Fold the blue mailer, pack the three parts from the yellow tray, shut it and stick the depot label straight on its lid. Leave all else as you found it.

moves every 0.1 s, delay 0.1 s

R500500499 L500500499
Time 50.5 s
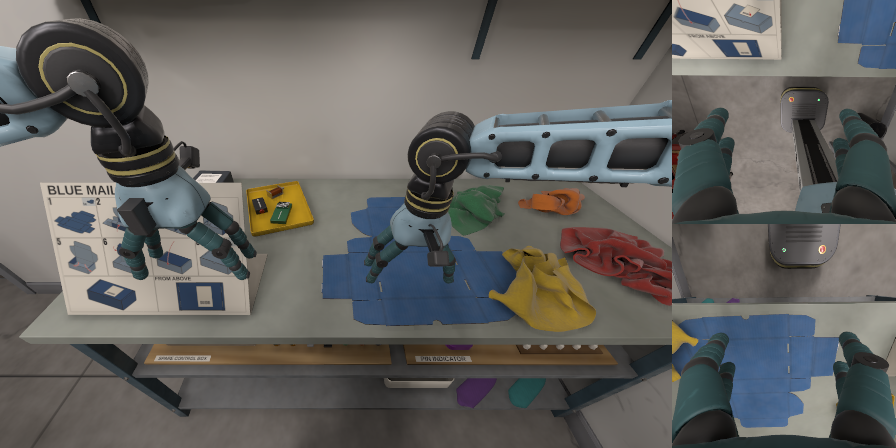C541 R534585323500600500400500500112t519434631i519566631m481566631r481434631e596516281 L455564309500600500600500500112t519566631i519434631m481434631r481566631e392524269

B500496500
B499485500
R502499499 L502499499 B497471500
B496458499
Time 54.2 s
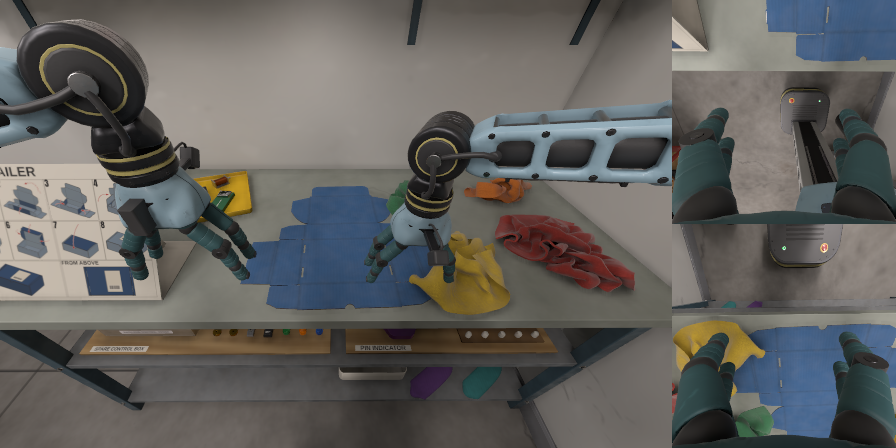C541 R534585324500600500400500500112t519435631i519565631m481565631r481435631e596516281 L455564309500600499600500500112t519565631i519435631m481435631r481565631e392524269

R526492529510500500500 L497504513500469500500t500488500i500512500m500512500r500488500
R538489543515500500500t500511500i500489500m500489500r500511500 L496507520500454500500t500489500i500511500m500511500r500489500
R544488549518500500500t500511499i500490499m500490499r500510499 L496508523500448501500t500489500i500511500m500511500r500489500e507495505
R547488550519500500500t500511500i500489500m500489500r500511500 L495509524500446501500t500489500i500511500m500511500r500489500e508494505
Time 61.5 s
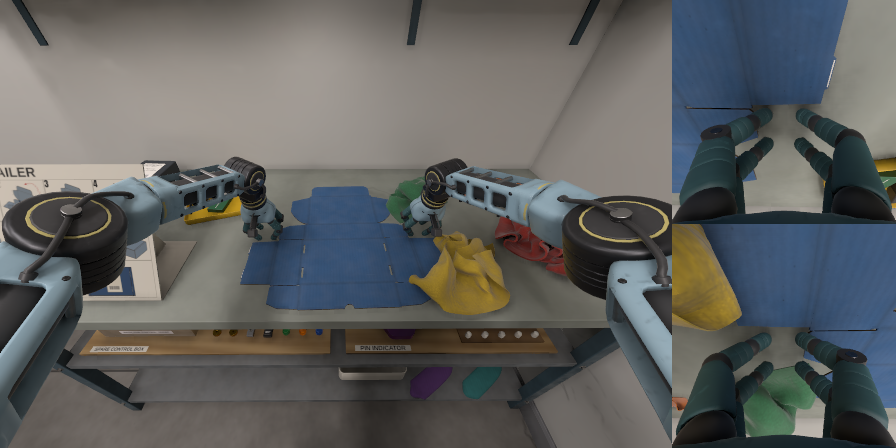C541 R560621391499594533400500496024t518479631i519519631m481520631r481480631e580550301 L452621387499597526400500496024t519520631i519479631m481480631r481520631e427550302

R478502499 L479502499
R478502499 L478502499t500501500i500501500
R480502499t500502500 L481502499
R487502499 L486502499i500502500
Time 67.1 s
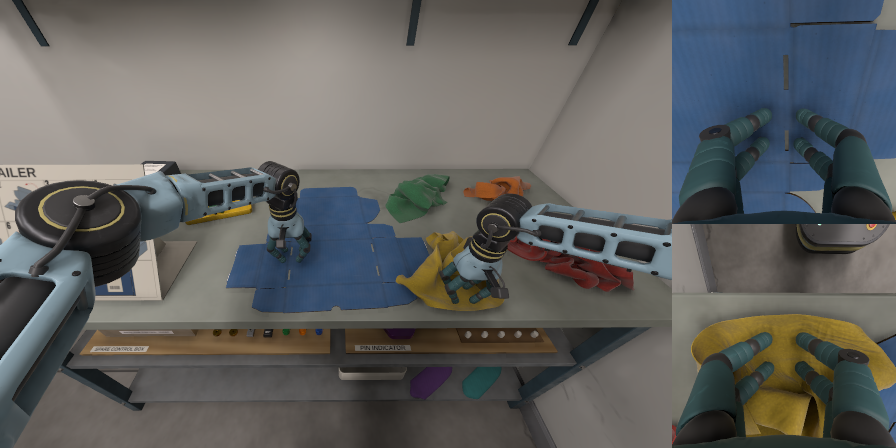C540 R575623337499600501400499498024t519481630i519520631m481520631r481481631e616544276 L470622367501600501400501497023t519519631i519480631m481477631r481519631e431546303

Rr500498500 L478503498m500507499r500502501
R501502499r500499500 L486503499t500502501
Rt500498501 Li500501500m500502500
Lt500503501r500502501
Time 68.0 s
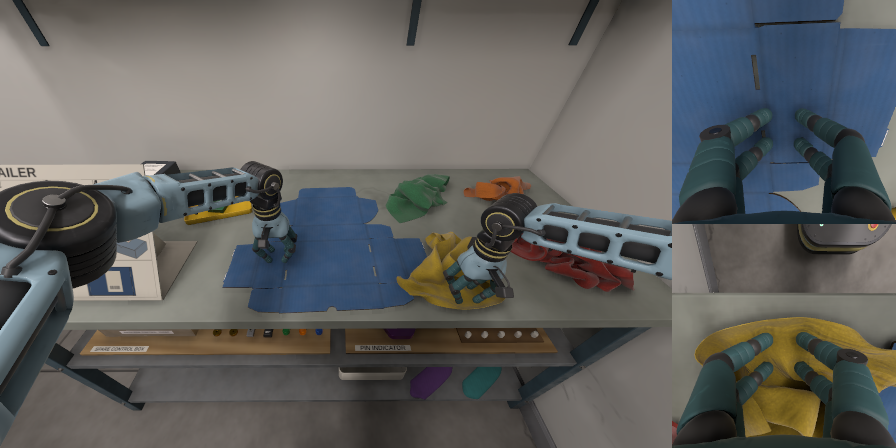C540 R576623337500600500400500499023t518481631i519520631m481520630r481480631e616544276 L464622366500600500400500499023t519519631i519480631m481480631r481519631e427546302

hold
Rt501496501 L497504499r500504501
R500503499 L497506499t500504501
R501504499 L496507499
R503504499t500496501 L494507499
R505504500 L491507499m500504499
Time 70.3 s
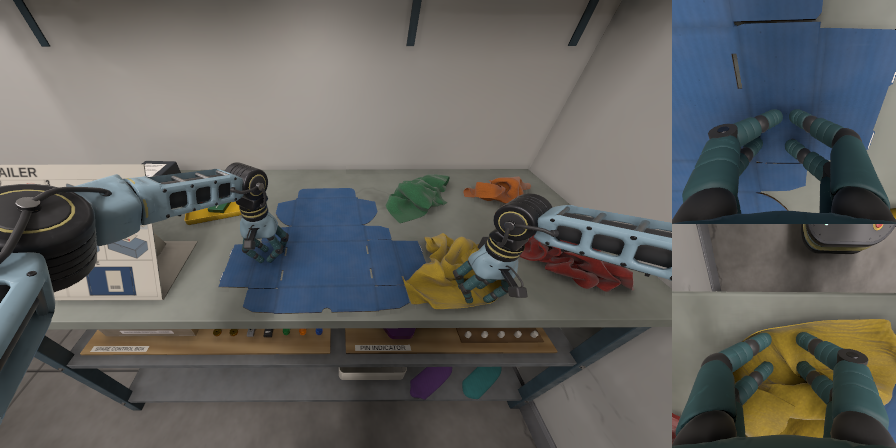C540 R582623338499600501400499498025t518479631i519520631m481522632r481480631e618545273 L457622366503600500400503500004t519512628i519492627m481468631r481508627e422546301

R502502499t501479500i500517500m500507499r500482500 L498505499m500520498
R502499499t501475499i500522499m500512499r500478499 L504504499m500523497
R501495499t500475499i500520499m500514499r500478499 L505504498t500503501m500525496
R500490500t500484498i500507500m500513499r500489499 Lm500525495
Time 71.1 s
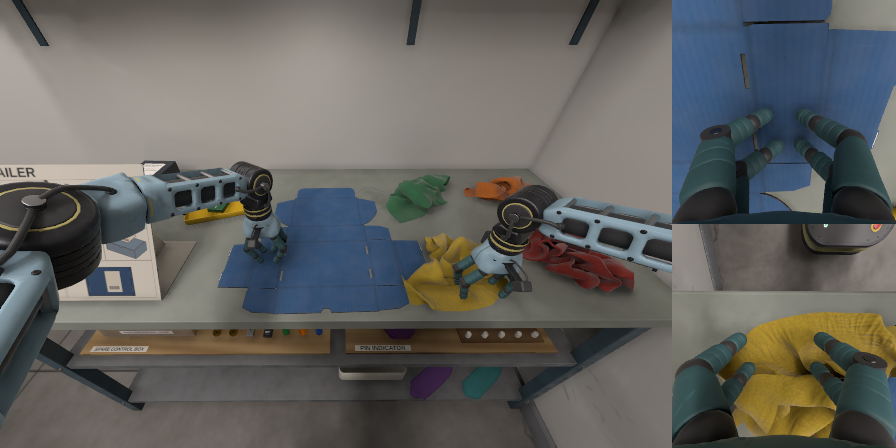C541 R581615338500600500400500499064t519458631i519538631m481538631r481460631e618542273 L458622366500600500400500499024t518520631i519480631m481492628r481520630e424546301

R460472517e475484527
R454479519r500501500e470484530
R457486518 Li500499501
R463492516 Lm500497501
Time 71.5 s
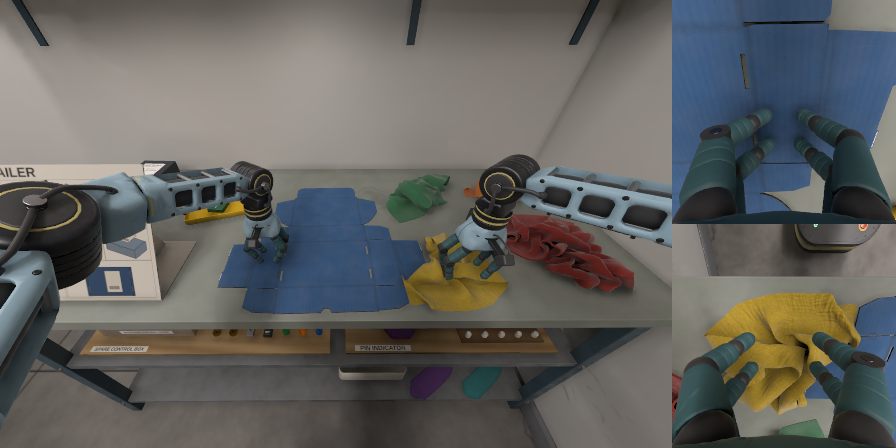C541 R569606343500600500400500498059t519463631i519537631m481537631r481462631e609537282 L458622366500600500400500499024t518520631i519480631m481482631r481519631e424545301

R472496512
R479498508 Lr500502501
R487498504
R493499502 Lt501501501m500497500
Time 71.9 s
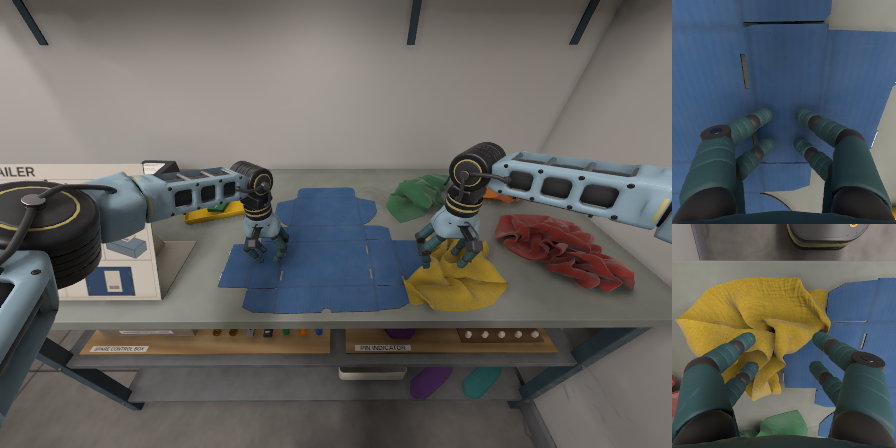C541 R559604347500600500400500498059t519463631i519537631m481537631r481462631e604536286 L458622366500600500400500499024t518520631i519480631m481481631r481519631e424545301

hold
Li500499500
Lt501502501m500500501
Lm500501500r500503501
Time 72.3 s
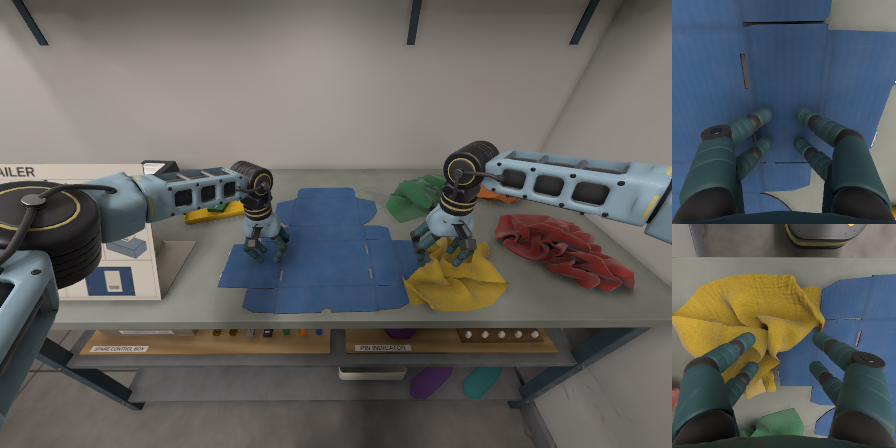C541 R558604348500600500400500498059t519463631i519537631m481537631r481462631e603536287 L458622366500600500400500499024t519520631i519480631m481479631r481519631e424545301

R498504497
R492518490 Lt500502500m500501500r500503500
R488531485 Li500501500m500502500
R489537487
R494535492
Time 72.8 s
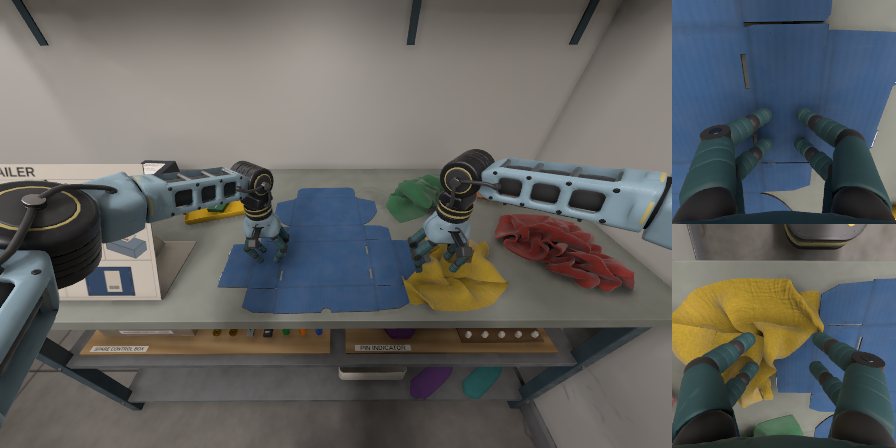C541 R556610345500600500400500498059t519463631i519537631m481537631r481462631e603539287 L459622366500600500400500499025t519520631i519480631m481479631r481521631e424545301

R497528497
R499520499
Lr500501501
Lt500501501
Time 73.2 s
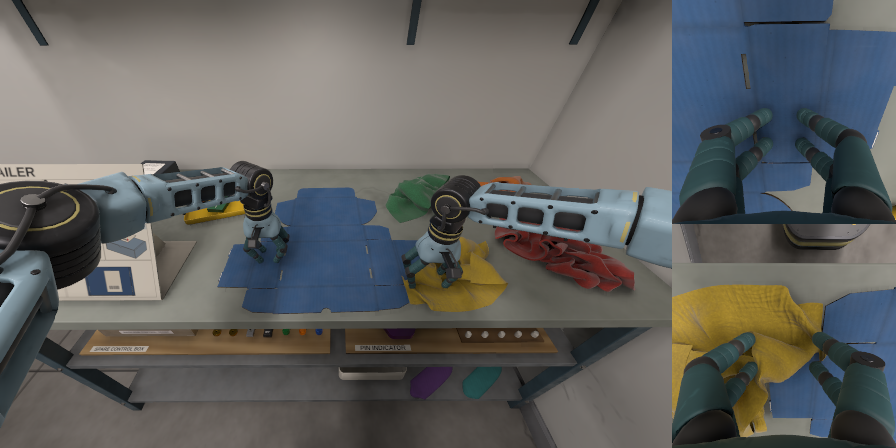C541 R555619344500600500400500498059t519463631i519537631m481537631r481462631e603542288 L459622366500600500400500499025t519521631i519480631m481480631r481521631e424545301

R499502499r500501500
Lr500501500
Lt500501500r500501500
Rr500501500 Lm500502499
Rt500505500i500495500m500495500r500505500
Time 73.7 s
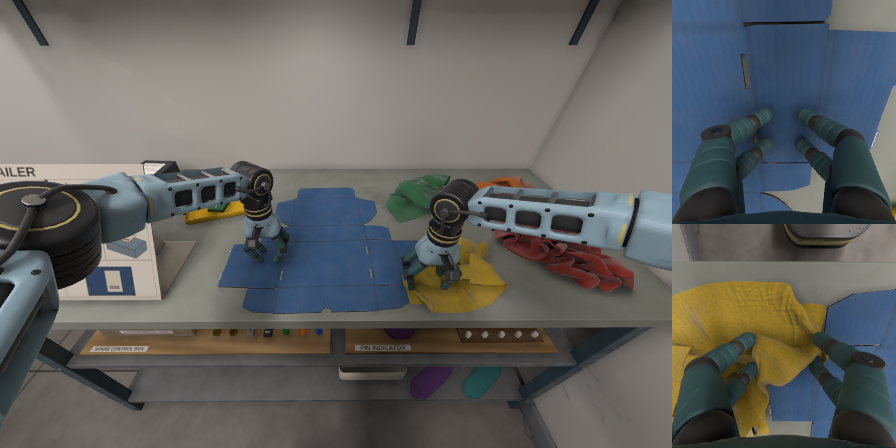C540 R555620344500600501400500498059t519463631i519537631m481537631r481463631e603542289 L459622366500600500400500499024t519520631i519480631m481480631r481521631e424545301

hold
Rt500505500m500495500r500505500 Lm500500501
Rt500505500i500495500m500495500r500505500 Li500499500m500499500r500500501
Rt500505500i500495500m500495500r500505500
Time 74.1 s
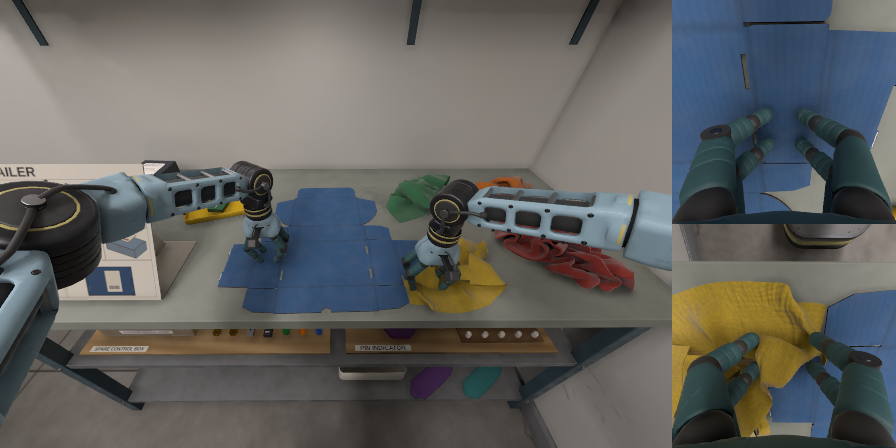C541 R555620344500600500400500498050t519468631i519533631m481533631r481467631e603542288 L458622366500600500400500499024t519520631i519480631m481481631r481521631e424545301

Rt500505500i500495500m500495500r500505500 Lm500499500
Rt500505500i500494500m500495500r500505500 L499504499
Rt500505500i500494500m500495500r500505500 Lt500501501
Rt500505500i500494500m500494500r500505500
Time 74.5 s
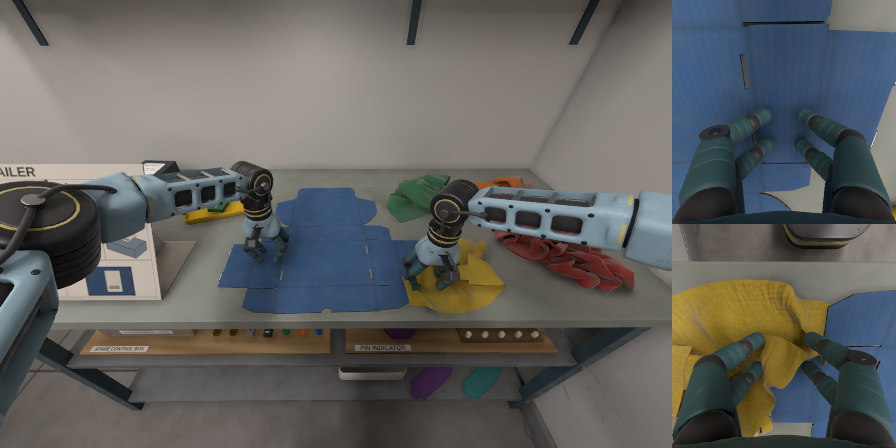C541 R555620344500600500400500499038t519474631i519527632m481527631r481469631e603542289 L458622366500600500400500499024t519520631i519480631m481480631r481520631e424545301

Rt500505500i500494500m500494500r500505500
Rt500505501i500494500m500494500r500506500 Li500500501
Rt500505500i500494500m500494500
Rt500505500i500494500m500494500r500506500
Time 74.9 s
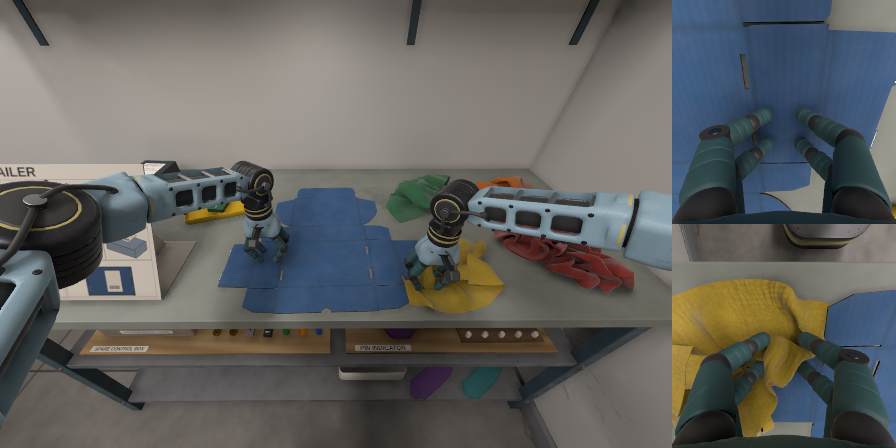C540 R555620344500600500400500499025t519480631i519521632m481521631r481472632e603542289 L458622366500600500400500499024t519520631i519480631m481480631r481520631e424545301

Rt500506500i500494500m500494500r500506500
Rt500505500i500494500m500494500r500506500
Rt500505500i500494500m500494500r500507500 Li500500499
Rt500506500i500494500m500494500r500507499
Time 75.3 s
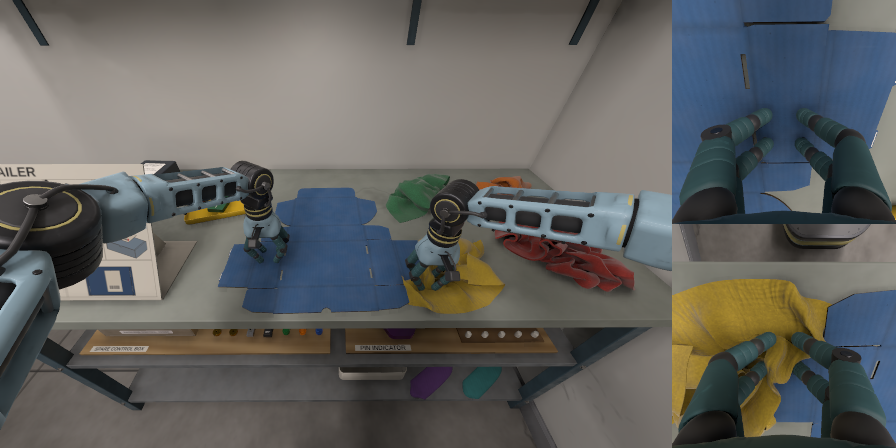C540 R555620344500600500400500499012t519486631i519514632m481514631r481475632e603542289 L459622366500600500400500499024t519520631i519480631m481480631r481520631e424545301

Rt500506500i500494500m500494500r500508499 Lr500499500
Rt500506500i500494500m500494500r500508499 Lt499500500
Rt500506499i500494499m500493499r500507499 Li500500501
Rt500506499i500494499m500493499r500507499
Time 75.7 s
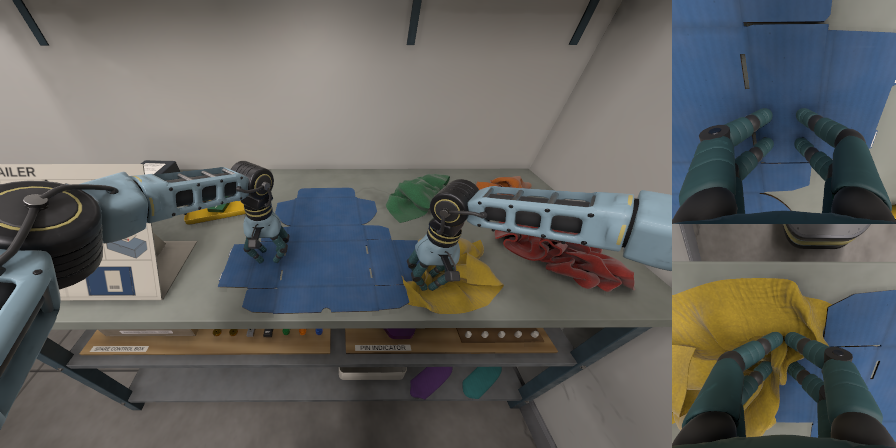C540 R555620344500600500400500498000t519493631i519508632m481509632r481481632e603542289 L458622366499600500400499499024t519520631i519480630m481480631r481520631e424545301

Rt500506499i500493499m500493499r500506499
Rm500493499r500506499 Lt500501500
Rr500505500
Rr500505500
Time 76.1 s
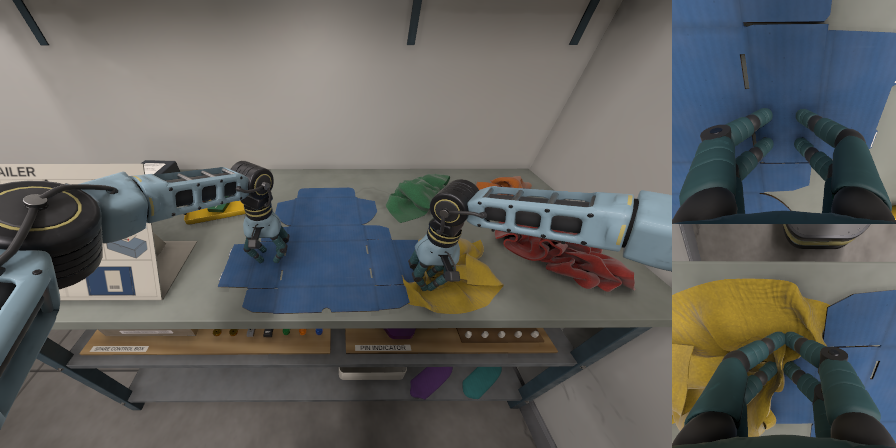C541 R555620344500600500400500498000t519495632i519507633m481504632r481486631e603542289 L459622366500600500400500499024t518520631i519480631m481480631r481520631e424545301

Rr500506500
Rr500507499
Rr500508499 Li500499500
Ri500491496m500493497r500507497 Lr500500499
Rt500509496i500485493m500486493r500512494
Rt500513493i500479489m500480489r500518491
Rt500514493i500478489m500479489r500520491 Lt501501500
Rm500480489 Lr500500501
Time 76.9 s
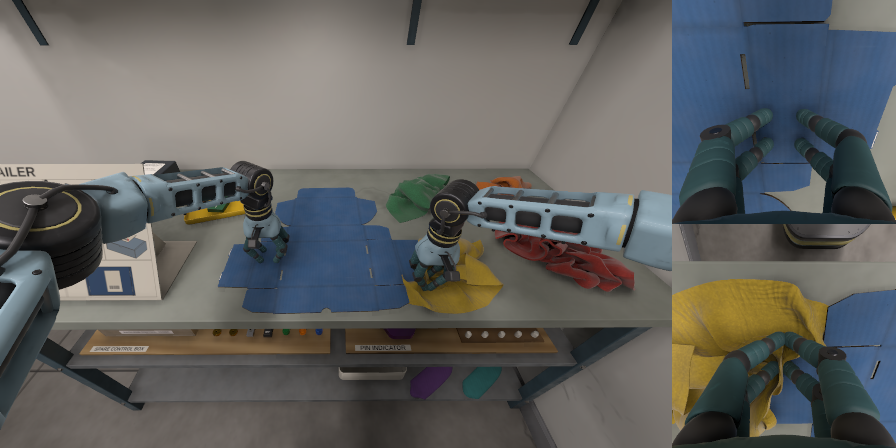C541 R555620344500600500400500499000t519496632i519506633m481504632r481488632e603542289 L459622366500600500400500499024t519520631i519481631m481480631r481520631e424546301

hold
Lm500499501
Lt500500501i500498501
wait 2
R500496500
R502493500
R505487500
R510483501 Lm500499501
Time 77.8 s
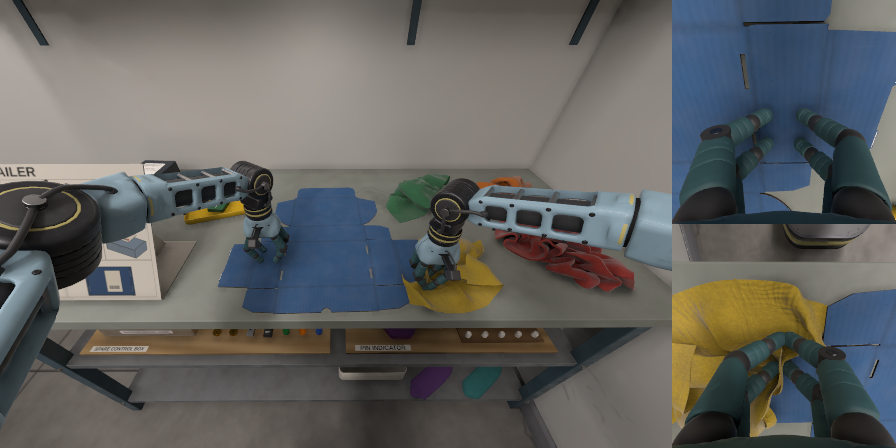C541 R556619344500600500400500499000t519496632i519506633m481504632r481488632e604541288 L459622366500600500400500499024t519520631i519480631m481480631r481519631e424545301

R518480502
R528481504r500519491 Lr500501501
R539486505
R547492505 Lt499501500m500501500r500502500
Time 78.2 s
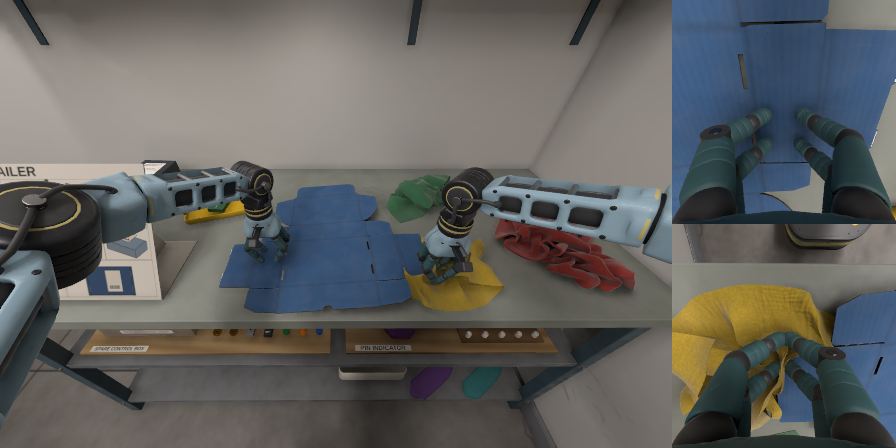C541 R562613345499600501400499498000t519496632i519506633m481508634r481492631e608540284 L459622366501600500400501499024t519519631i519479631m481476632r481519631e424545301

R549498505e514501486 Lt499501500i500501500m500504499r500502500
R546502504m500475487 Lm500506499
R536504503 Lm500508499
R527505502 Lm500508499
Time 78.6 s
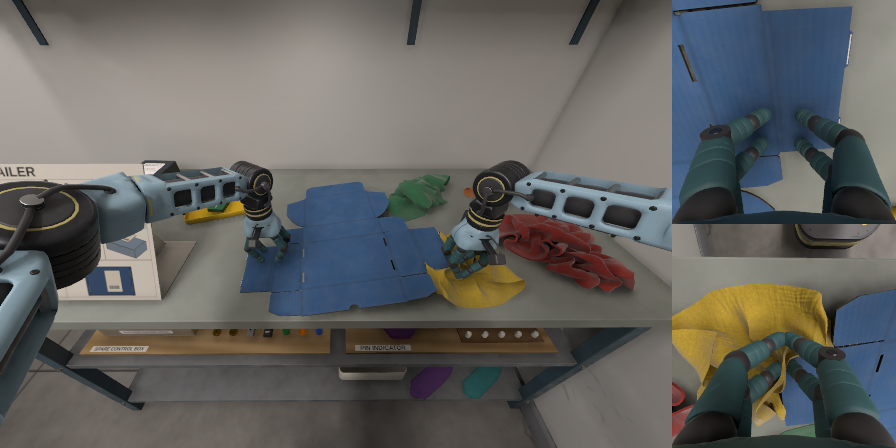C541 R576612347499600500400499498000t519496632i519506633m481509634r481492631e612541280 L459622366501600500400501499025t518519631i519479632m481476632r481520631e424545301

R516504501 Lt500502501i500502499
Li500504499
Li500505499m500499500
Lt501504501m500498500
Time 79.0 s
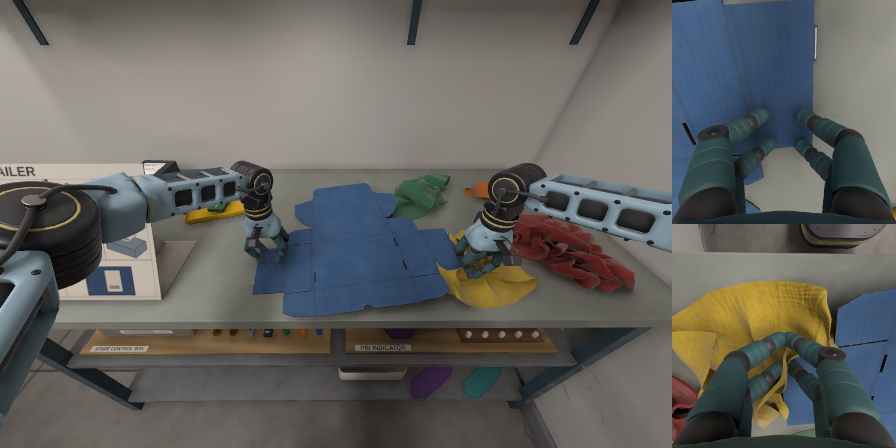C541 R581613347499600500400499498000t519496632i519506633m481509634r481493631e613542279 L459622366501600500400501499023t518518631i519479631m481483631r481519631e424546301

Lm500497500
Lr500503501
Lm500497501
Lt500505501i500500501
Lm500497501
hold
Li500499500r500503501
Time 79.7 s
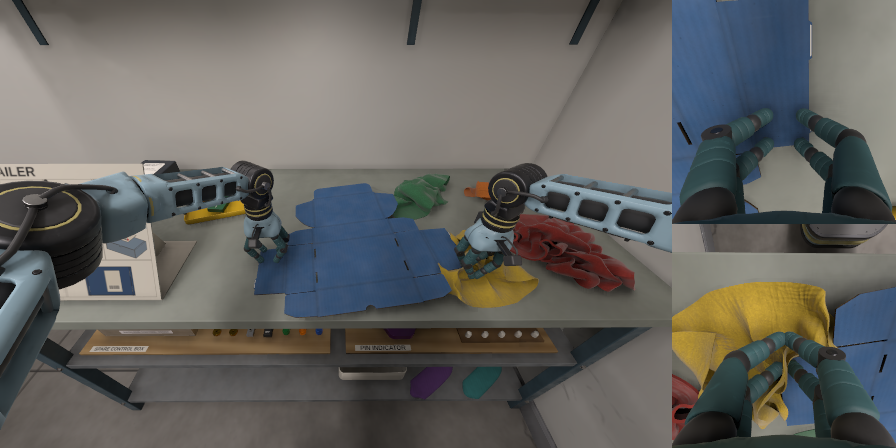C541 R581613347499600500400499498000t519496632i519506633m481509634r481493631e613541279 L459622366500600500400500499024t519521631i519481631m481480631r481520631e424545301

hold
hold
hold
hold
Li500498500
Lt500503501r500504501
hold
Li500500501
Li500501500
Lm500497501
Lt500502501
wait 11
Lm500498500r500502501
hold
hold
Lm500499501
hold
hold
hold
Lr500502501
Lm500500501
hold
hold
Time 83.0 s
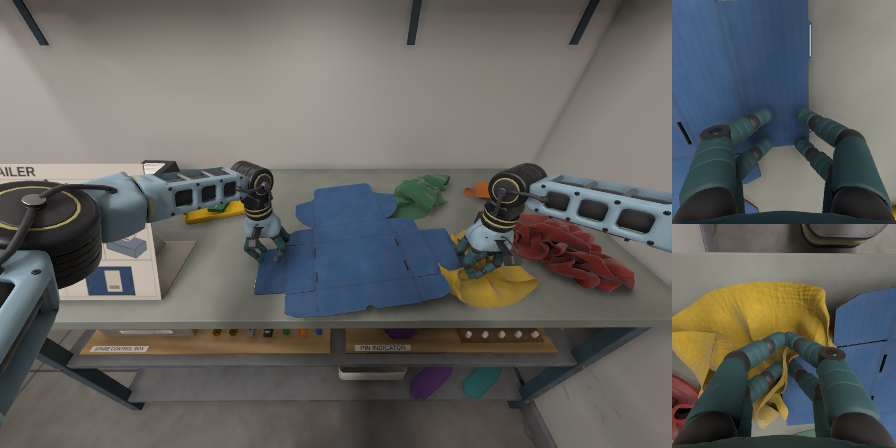C541 R581613347499600500400499498000t519496632i519506633m481509634r481493631e613541279 L459622366500600500400500499025t519521631i519480631m481479632r481520632e424545301

hold
Lr500501501
Lm500501500
hold
hold
hold
Lm500501499r500501500
Lt500501500
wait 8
Li500500501
hold
hold
Lt500501501
hold
hold
hold
hold
hold
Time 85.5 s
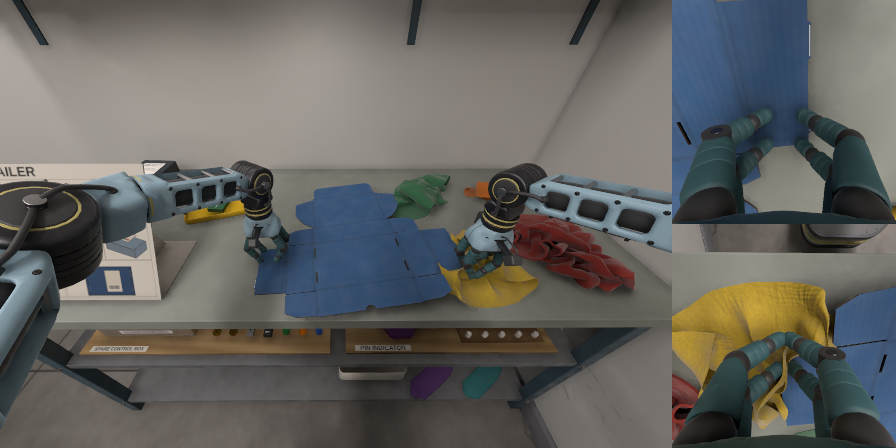C541 R581613347499600500400499498000t519496632i519506633m481509634r481493631e613541279 L459622366500600500400500499024t519520631i519480631m481480631r481520631e424545301

hold
hold
hold
hold
Li500499500
hold
hold
hold
hold
hold
hold
hold
hold
Lt500502500
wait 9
R498500500 L496504498
R495500500 L492504498
R488500499 L485504498r500502501
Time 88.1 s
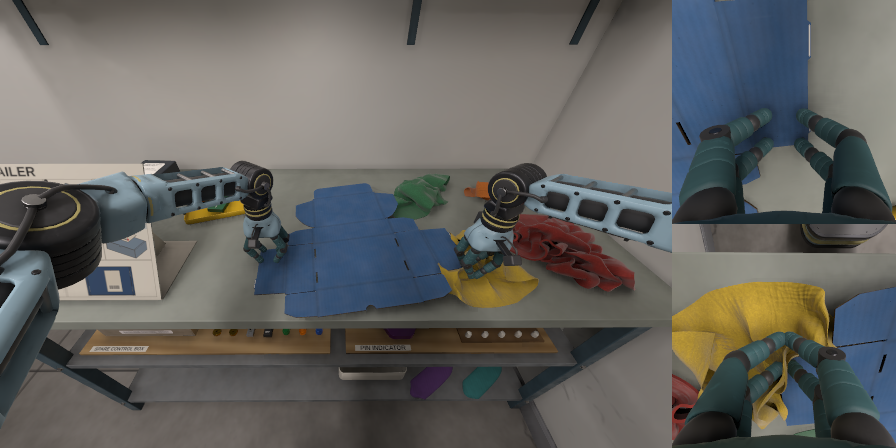C541 R581613347499600500400499498000t519496632i519506633m481509634r481492631e612541279 L458622366500600500400500499025t519520631i519479631m481480631r481519631e423545300

R482499499 L479504498t499502501i500501500
R475499499 L472504498
R470500499 L468504499t500500501i500505500
R467502499 L466504499t501499500i500506500r500500499
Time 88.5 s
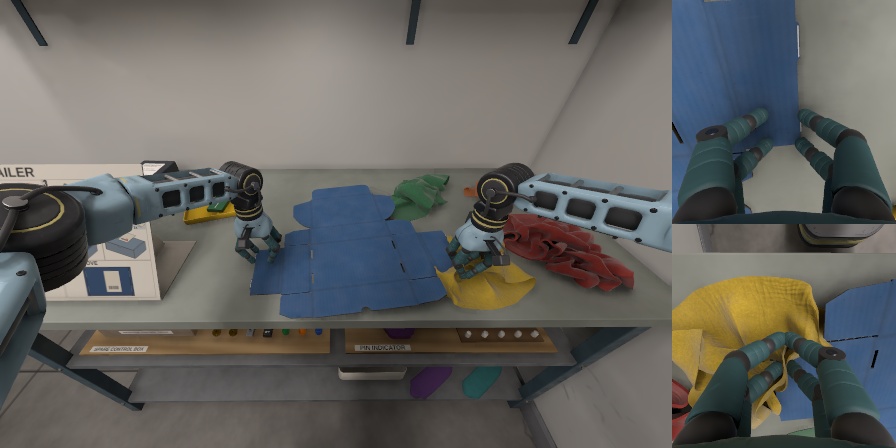C541 R574613347500600500400500498000t519496632i519506633m481508634r481492631e610541282 L451622366501600500400501499030t518522632i519476631m481480631r481521632e419545299

R467504499 L467504499t501498499i500507499r500499499
R468506499 L470504498i500508499
R470508499 L475504498i500508499
R474509499 L481504498i500508499
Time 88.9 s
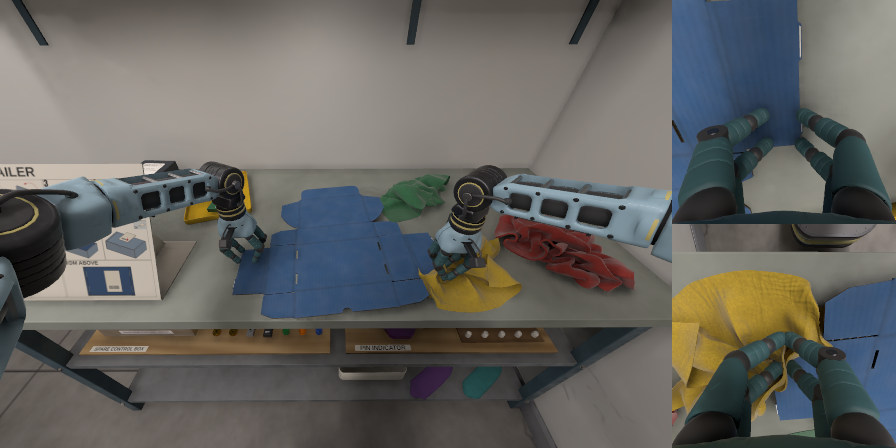C541 R563615347500600500400500498000t519496632i519506633m481507634r481491631e606541286 L442622365501600500400501499024t519520631i519479631m481480631r481520631e414546297

R478509499 L487503499i500506500
R486506499 L492503499m500499501
Li500501501
Li500499501
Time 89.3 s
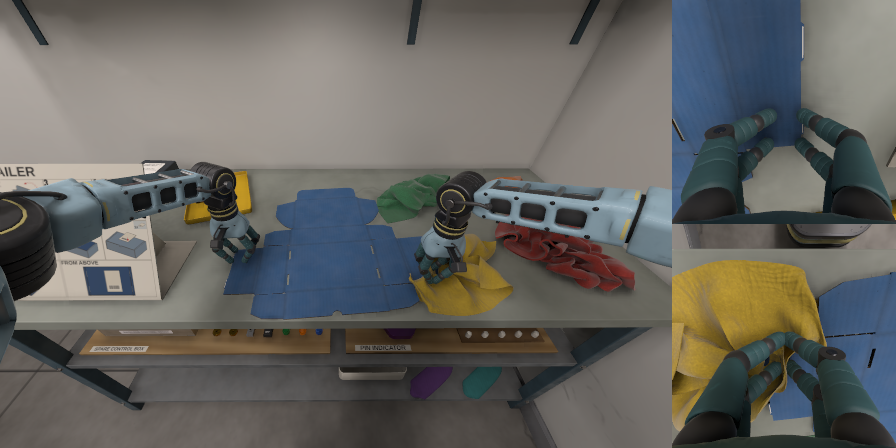C541 R558618347500600500400500499000t519496632i519506633m481507634r481491631e603542288 L439622366501600500400501499020t519520631i519485630m481481630r481520631e413546296

Li500498501
Li500497501
Li500496501m500498501
Li500495501
Li500494501
Li500494501
Li500493501
Lm500498501
Li500494501
Li500494502m500498502
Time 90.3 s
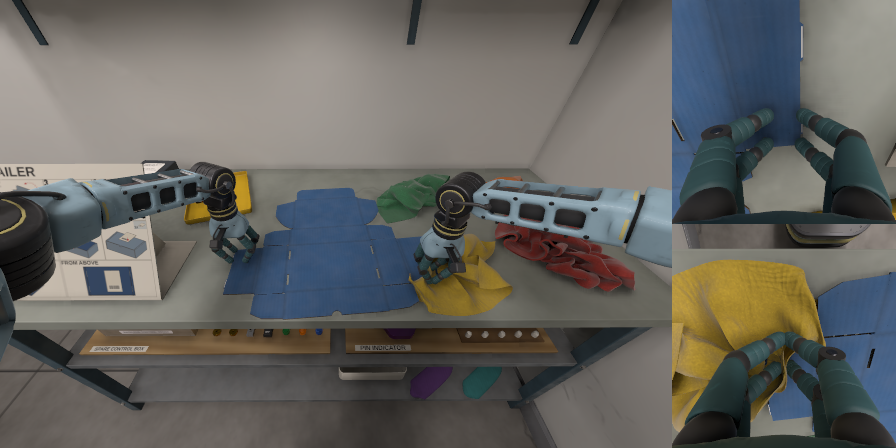C541 R558618347500600500400500499000t519496632i519506633m481507634r481490631e603542288 L439622366501600500400501499024t519520631i519480631m481480631r481520631e413546296

hold
hold
hold
L499504498m500497501
hold
hold
Li500497501
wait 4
Li500498501
hold
hold
hold
Lm500496500
hold
hold
hold
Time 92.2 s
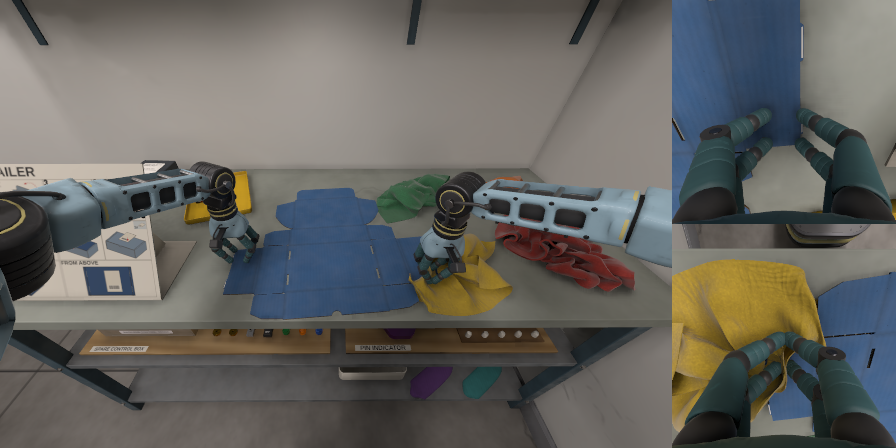C541 R558618347500600500400500499000t519496632i519506633m481507634r481490631e603542288 L439622365501600500400501499025t519520631i519479631m481478631r481520631e413546296

Li500498500
hold
Lm500499500
Li500499501m500500501
hold
hold
Lm500500501
Li500499501m500501501
hold
hold
Lt499499500
Lm500501500
hold
Lm500502500
hold
Lt500499500
hold
hold
Lt501499500m500503500
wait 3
Lm500503499
Lm500504499
hold
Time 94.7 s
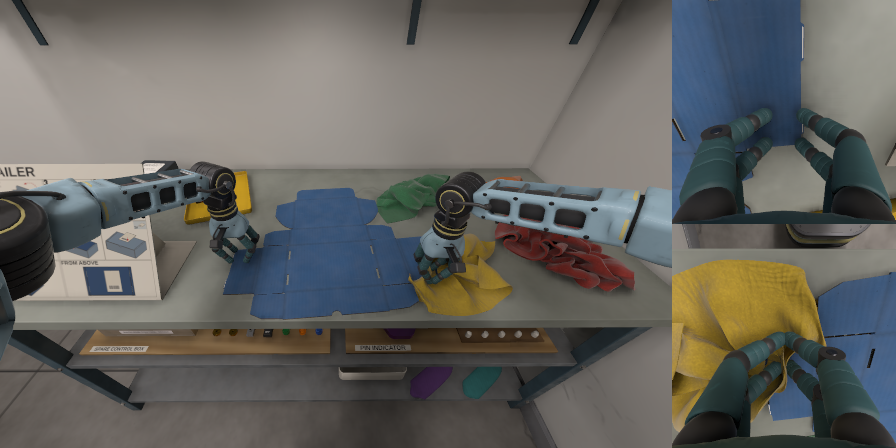C541 R558618347500600500400500499000t519496632i519506633m481507634r481490631e603542288 L439622366501600500400501499024t519520631i519480631m481480631r481520631e413546296

Lm500502500
Lm500499500
Lm500498500
Lm500497500
hold
Lm500499500
Lt499498499
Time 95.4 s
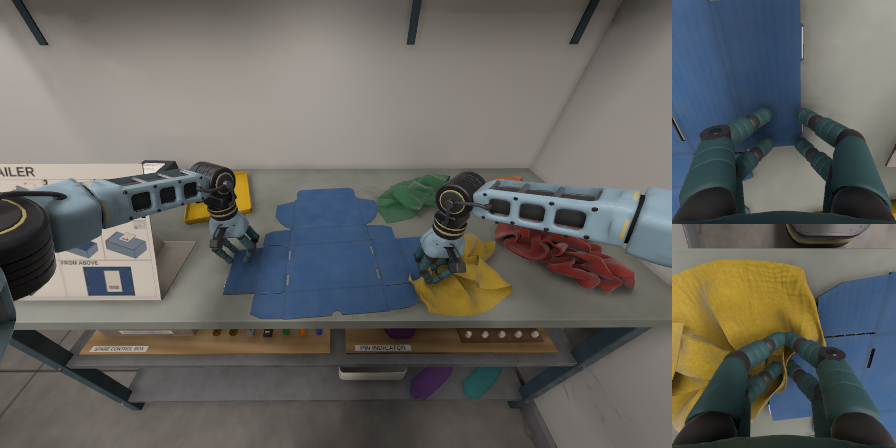C541 R558618347500600500400500499000t519496632i519506633m481507634r481490631e603542288 L439622365501600500400501498024t518520631i519480631m481480631r481520631e413546296

hold
hold
hold
Lt500499500i500500501
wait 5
Lt501499500
hold
hold
Li500501500
hold
hold
hold
hold
Lm500500501
hold
Lt499498500
hold
hold
L498503498
L498497498t500498499
L502489498501502501500i500501501
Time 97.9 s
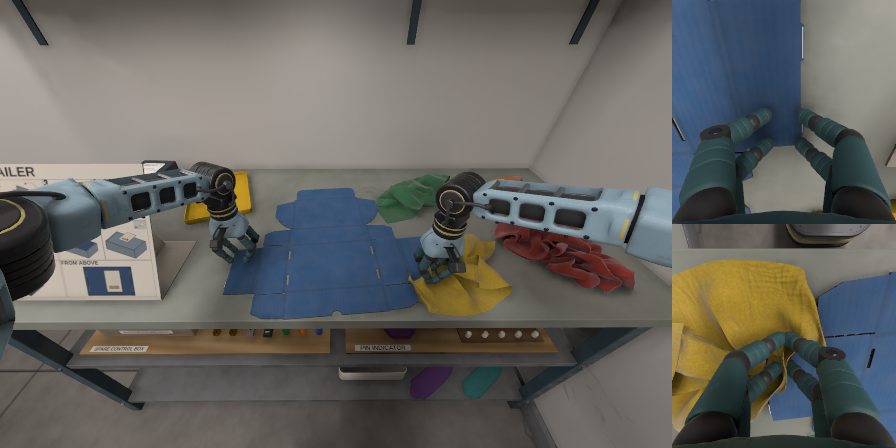C541 R558618347500600500400500499000t519496632i519506633m481507634r481490631e603542288 L439622365501600500400501499024t518520632i519480631m481480631r481520631e413545296

R498499499 L519477499505507499500e501483497
L540467500511513497500e502478497
L560468500513516496500i500500499
L572475501512515496500
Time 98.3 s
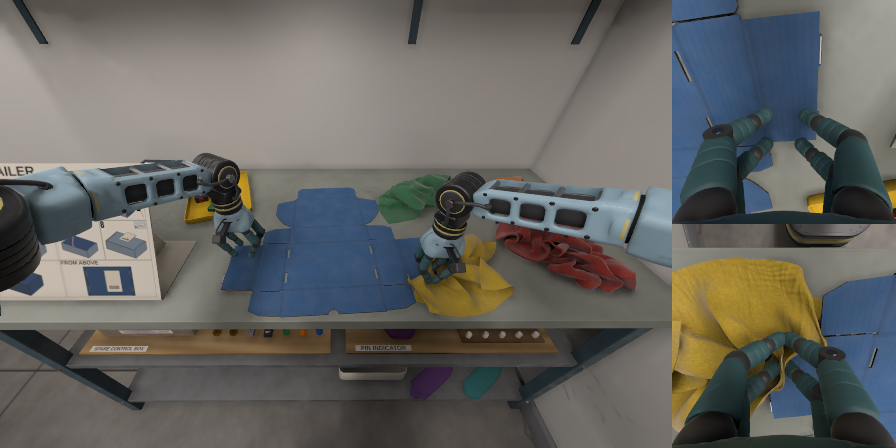C541 R558618347500600500400500499000t519496632i519506633m481505633r481489631e604541288 L449613366503600509401502510023t518520631i519481632m481480632r481520631e413539295

L576483502510513497500t501500500
L578489502509511497500t500501500i500499500
L578493502508510497500
L579495501508510496500
